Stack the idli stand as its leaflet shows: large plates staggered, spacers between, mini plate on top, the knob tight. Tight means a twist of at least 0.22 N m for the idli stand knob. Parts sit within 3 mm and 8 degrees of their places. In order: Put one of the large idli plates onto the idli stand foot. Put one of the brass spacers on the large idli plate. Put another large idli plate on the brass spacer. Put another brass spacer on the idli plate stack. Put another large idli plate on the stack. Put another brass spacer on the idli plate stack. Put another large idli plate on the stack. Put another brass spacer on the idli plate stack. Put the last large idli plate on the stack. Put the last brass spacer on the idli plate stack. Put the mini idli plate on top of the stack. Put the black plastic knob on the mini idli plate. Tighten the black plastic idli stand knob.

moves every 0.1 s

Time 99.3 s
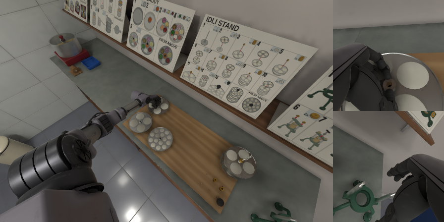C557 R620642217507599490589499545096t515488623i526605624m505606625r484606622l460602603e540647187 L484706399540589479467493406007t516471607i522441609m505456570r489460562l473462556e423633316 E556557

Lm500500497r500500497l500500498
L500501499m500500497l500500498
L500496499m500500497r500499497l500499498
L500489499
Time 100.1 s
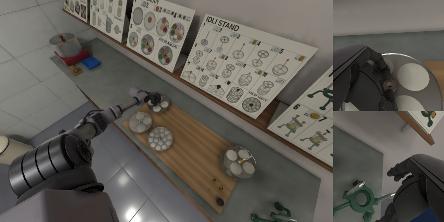C557 R620642217507599490589499545096t515488623i526605624m505606625r484606622l460602603e540647187 L484697398540589479467493406008t515471608i522441610m505456563r488458556l472461552e416630317 E556557

L500490500t502494498i500506497
Li500507496
Lt502492497l500499499
Li499508495r500500499
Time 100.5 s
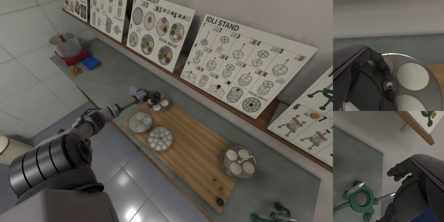C557 R620642217507599490589499545096t515488623i526605624m505606625r484606622l460602603e540647187 L484694398540589479467493406008t515471608i522441610m505455563r488457556l472460551e414628318 E556557

Lm500500499
hold
L501499500
L501499499
hold
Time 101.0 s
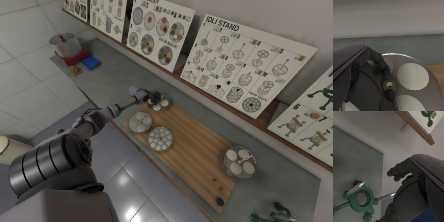C557 R620642217507599490589499545096t515488623i526605624m505606625r484606622l460602603e540647187 L484694398540589479467493406007t515471608i522441610m505455562r488457555l472460551e414628318 E556557

hold
hold
B500499500
B500494500
B500485500
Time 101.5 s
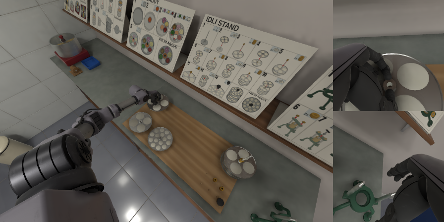C557 R620642217507599490589499545096t515488623i526605624m505606625r484606622l460602603e541647187 L484694398540589479467493406007t515471608i522441610m505455562r488457555l472460551e415628317 E556557

B500474500
B500462500
B500453500
B500445500
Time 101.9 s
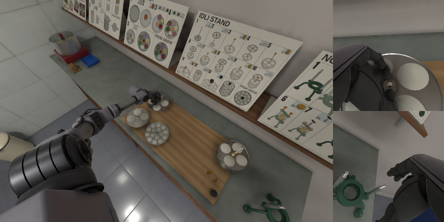C557 R620647215507599490588499547096t515488623i526605624m505606625r484606622l460602603e543652181 L482699394540589479468493406007t515471608i522441610m505455562r488457555l472460551e415633310 E556557

B500439500
B500433500
B500430501
B500428501
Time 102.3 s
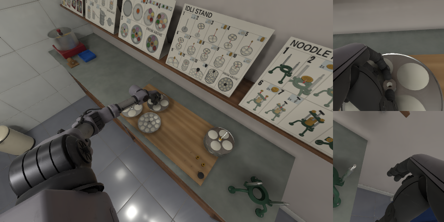C557 R618643221507599490589499545096t515488623i526605624m505606625r484606622l460602603e541648188 L482696402540589479467493406007t515471608i522441610m505455562r488457555l472460551e415630318 E556557

L500500500 B500429500
B500431500
B500436500
B500442500
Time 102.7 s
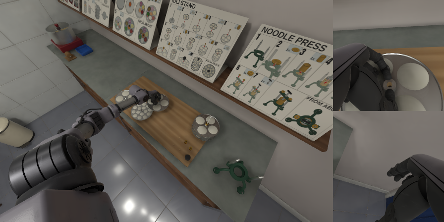C558 R620643214507599489589499546096t515488623i526605624m505606625r484606622l460602603e540649184 L484697394540589479467493406007t515471608i522441610m505455562r488457555l472460551e414630314 E556557

B500447500
B500457500
B500466500
B500478500
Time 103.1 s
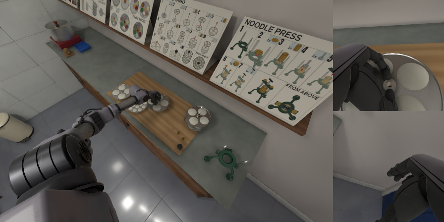C558 R619641212507599489590499544096t515488623i526605624m505606625r484606622l460602603e539646182 L486694395540589478465493407007t515471608i522441610m505455562r488457555l472460551e415628314 E556557

B500489500
hold
hold
hold
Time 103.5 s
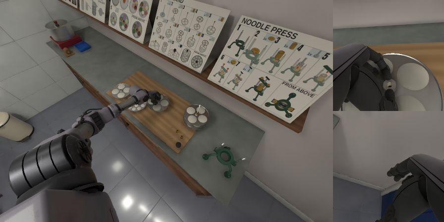C557 R619641216507599490589499545096t515488623i526605624m505606625r484606622l460602603e540646187 L484694398540589479466493406007t515471608i522441610m505455562r488457555l472460551e414628318 E556557

hold
hold
hold
L504494497
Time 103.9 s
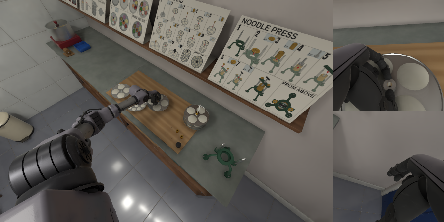C557 R620641216507599490589499545096t515488623i526605624m505606625r484606622l460602603e540646187 L484694398540589479466493406007t515471608i522441610m505455562r488457555l472460551e414628318 E556557

L509488492500499500500
L517478486500498500500
L525470480500497500500
L531463476500496500500
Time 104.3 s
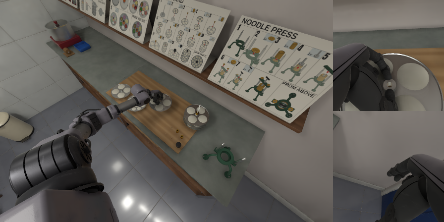C557 R620641216507599490589499545096t515488623i526605624m505606625r484606622l460602603e540646187 L489688394540589480468493406007t515471608i522441610m505455562r488457555l472460550e411628316 E556557

L532461474500496500500
L532461474500496499500
L533460473500496499500
L532461474500497500500
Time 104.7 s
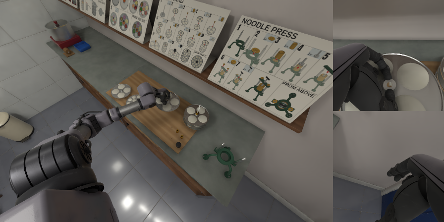C557 R620641216507599489589499545096t515488623i526605624m505606625r484606622l460602603e540646187 L502672383542589483474493404007t515471608i522441610m505455562r488457555l472460550e412630314 E556557

L533460474500497500500
L531462475499497500500
L529465476499497500500
L522473482500498500500
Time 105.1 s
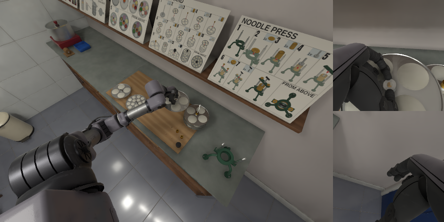C557 R620641216507599489589499545096t515488623i526605624m505606625r484606622l460602603e540646187 L515657373543589485479493402007t515471608i522441610m505455562r488457555l472460550e425637311 E556557

L515483489500499500500
L507492495
hold
hold
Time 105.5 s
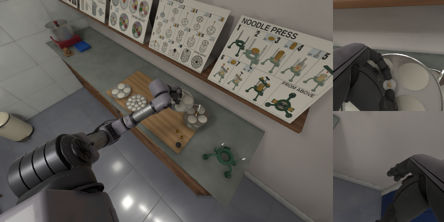C557 R620641216507599489589499545096t515488623i526605624m505606625r484606622l460602603e540646187 L520650368543589485481493402007t515471608i522441610m505455562r488457555l472460550e431640309 E556557

hold
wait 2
L499500501
hold
hold
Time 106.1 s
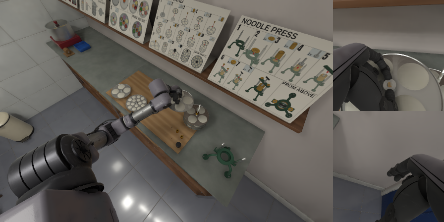C557 R620641216507599490589499545096t515488623i526605624m505606625r484606622l460602603e540646187 L520651369543589485480493402007t515471608i522441610m505455562r488457555l472460550e431640309 E556557

hold
L507500499500499500500
L515500498
L528500496500499499500
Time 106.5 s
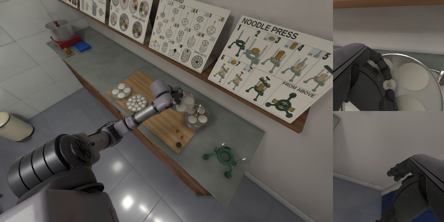C557 R620641216507599489589499545096t515488623i526605624m505606625r484606622l460602603e540646187 L523651368543589485481493402007t515471608i522441610m505455562r488457555l472460550e436642308 E556557

L537500496500498500500
L544500494500498500500
L546500493500498500500
L544501493500498500500
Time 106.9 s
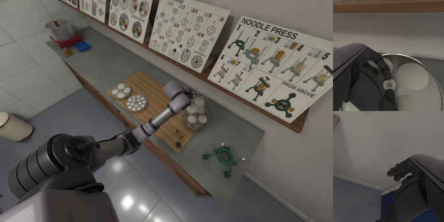C557 R620641216507599489589499545096t515488623i526605624m505606625r484606622l460602603e540646187 L539651366544589486483493402007t515471608i522441610m505455562r488457555l472460550e459645299 E556557

L540500494
L529501496501499500500
L516504498501499500500
L506509499
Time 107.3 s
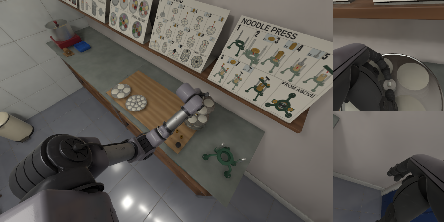C557 R620641216507599489589499545096t515488623i526605624m505606625r484606622l460602603e540646187 L551652364544589487485493401007t515471608i522441610m505455562r488457555l472460550e473644294 E556557

L502512500
L500513500
L499513500
L499511500
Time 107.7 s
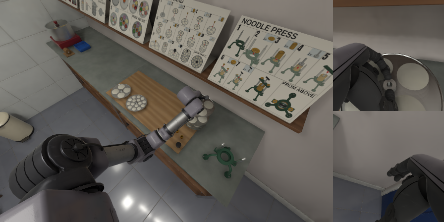C557 R620641216507599490589499545096t515488623i526605624m505606625r484606622l460602603e540646187 L552657364544589487485493401007t515471608i522441610m505455562r488457555l472460550e473645292 E556557

L500508500
L500504501
hold
hold
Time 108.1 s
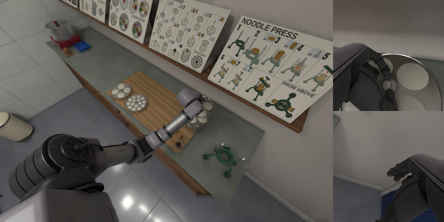C557 R620641216507599490589499545096t515488623i526605624m505606625r484606622l460602603e540646187 L552660364544589488485493401007t515471608i522441610m505455562r488457555l472460550e472645292 E556557

hold
L500506500
L500513500
L500526500
